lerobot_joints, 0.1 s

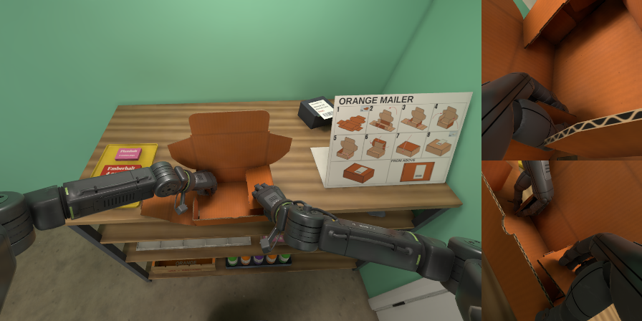R joints 33 46 -72 128 -1 -66 54, 429 -84 77, 28 -2 -96, 86 45 24, 62, tips 13 4 105, 17 77 105, 3 81 105, -10 79 102, -23 80 90. L joints 61 40 -94 91 60 -27 -6, 523 80 15, 18 0 -98, -43 90 -8, 0, tips 12 -35 103, 17 -45 105, 3 -43 105, -11 -42 102, -23 -40 92. Torso joints 804. Base. Head -3 49. Camera 129 -4 631, 65 -3 -76, -5 -100 0
{"right_j1.pos": 32.5, "right_j2.pos": 45.7, "right_j3.pos": -71.7, "right_j4.pos": 128.2, "right_j5.pos": -1.2, "right_j6.pos": -65.9, "right_j7.pos": 54.5, "right_grip.pos": 77, "right_thumb_x.pos": 12.7, "right_thumb_y.pos": 3.6, "right_thumb_z.pos": 104.6, "right_index_x.pos": 17.3, "right_index_y.pos": 76.5, "right_index_z.pos": 105.2, "right_middle_x.pos": 3.2, "right_middle_y.pos": 80.7, "right_middle_z.pos": 104.8, "right_ring_x.pos": -10.5, "right_ring_y.pos": 78.9, "right_ring_z.pos": 102.3, "right_little_x.pos": -23.3, "right_little_y.pos": 79.8, "right_little_z.pos": 89.9, "left_j1.pos": 61.4, "left_j2.pos": 39.5, "left_j3.pos": -94.4, "left_j4.pos": 91.3, "left_j5.pos": 60.5, "left_j6.pos": -26.5, "left_j7.pos": -5.7, "left_grip.pos": 0, "left_thumb_x.pos": 11.9, "left_thumb_y.pos": -34.5, "left_thumb_z.pos": 103.0, "left_index_x.pos": 17.3, "left_index_y.pos": -44.8, "left_index_z.pos": 104.8, "left_middle_x.pos": 3.4, "left_middle_y.pos": -42.7, "left_middle_z.pos": 104.7, "left_ring_x.pos": -10.6, "left_ring_y.pos": -41.7, "left_ring_z.pos": 101.6, "left_little_x.pos": -22.8, "left_little_y.pos": -40.2, "left_little_z.pos": 91.7, "t1.pos": 804.2, "forward.pos": 0.0, "left.pos": 0.0, "turn_left.pos": 0.0, "pan.pos": -3.0, "tilt.pos": 49.3}

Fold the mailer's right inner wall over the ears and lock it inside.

{"right_j1.pos": 33.2, "right_j2.pos": 46.3, "right_j3.pos": -70.9, "right_j4.pos": 127.4, "right_j5.pos": 2.0, "right_j6.pos": -63.2, "right_j7.pos": 54.6, "right_grip.pos": 71, "right_thumb_x.pos": 12.7, "right_thumb_y.pos": 5.6, "right_thumb_z.pos": 104.6, "right_index_x.pos": 17.3, "right_index_y.pos": 73.5, "right_index_z.pos": 105.2, "right_middle_x.pos": 3.2, "right_middle_y.pos": 74.7, "right_middle_z.pos": 104.8, "right_ring_x.pos": -10.5, "right_ring_y.pos": 74.1, "right_ring_z.pos": 102.4, "right_little_x.pos": -23.3, "right_little_y.pos": 77.8, "right_little_z.pos": 90.9, "left_j1.pos": 61.3, "left_j2.pos": 39.1, "left_j3.pos": -94.8, "left_j4.pos": 90.2, "left_j5.pos": 61.3, "left_j6.pos": -26.2, "left_j7.pos": -6.5, "left_grip.pos": 0, "left_thumb_x.pos": 14.0, "left_thumb_y.pos": -61.6, "left_thumb_z.pos": 87.9, "left_index_x.pos": 16.0, "left_index_y.pos": -24.9, "left_index_z.pos": 93.9, "left_middle_x.pos": 4.3, "left_middle_y.pos": -31.8, "left_middle_z.pos": 98.7, "left_ring_x.pos": -10.1, "left_ring_y.pos": -41.8, "left_ring_z.pos": 101.3, "left_little_x.pos": -22.6, "left_little_y.pos": -40.0, "left_little_z.pos": 91.7, "t1.pos": 803.7, "forward.pos": 0.0, "left.pos": -0.1, "turn_left.pos": 0.0, "pan.pos": -2.9, "tilt.pos": 49.3}
